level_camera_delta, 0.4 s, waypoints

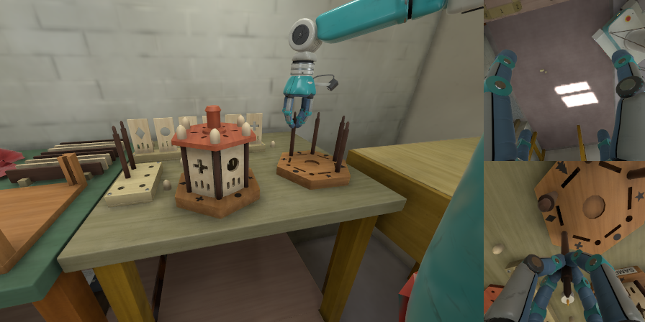R 155 131 551, -2 100 -3, -74 -4 -67, 6, tips 0 -6 122, 8 0 123, 0 13 123, -10 0 122. L -546 -81 -157, 0 100 0, 70 1 71, 126, tips 0 73 123, 73 0 123, 0 -73 123, -73 0 123. Base. Head -45 24. Camera 258, 0 42 91, 100 1 0

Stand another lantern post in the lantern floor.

R501511498500500500494t500515490i476503484m501474482r523503484 L499500501500500499500 B499500499 E500500
